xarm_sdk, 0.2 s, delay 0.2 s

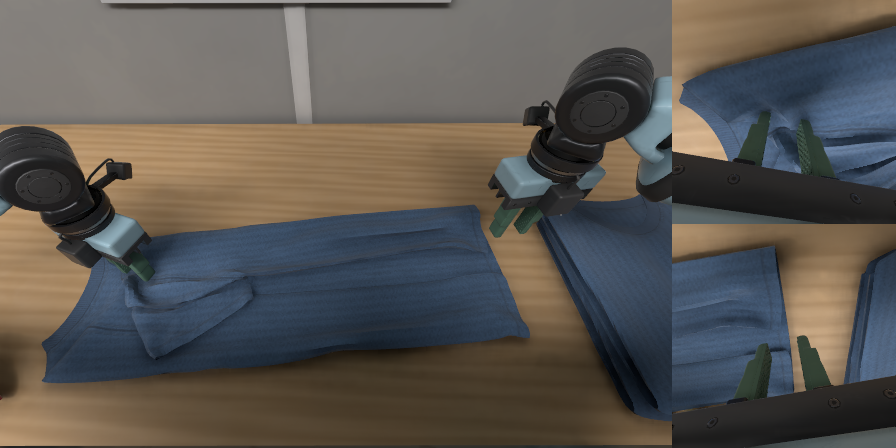R 493 -262 883, 0 0 -100, 17 -98 0, 30. L 458 318 819, -1 0 -100, -35 -94 1, 30. Base. Head 0 52. Camera 204 0 1258, 62 0 -79, 0 -100 0
right.set_servo_cartesian([493.3, -261.6, 882.6, -179.9, -0.1, 10.0])
right.set_gripper_position(231)
left.set_servo_cartesian([458.2, 317.6, 818.9, 179.7, 0.4, -20.6])
left.set_gripper_position(235)
base.move(0.0, 0.0, 0.0)
head.move(-0.1, 52.0)

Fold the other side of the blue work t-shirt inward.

right.set_servo_cartesian([493.5, -261.4, 882.3, -179.9, -0.1, 10.0])
left.set_servo_cartesian([458.2, 317.6, 817.9, 179.7, 0.4, -20.6])
left.set_gripper_position(173)
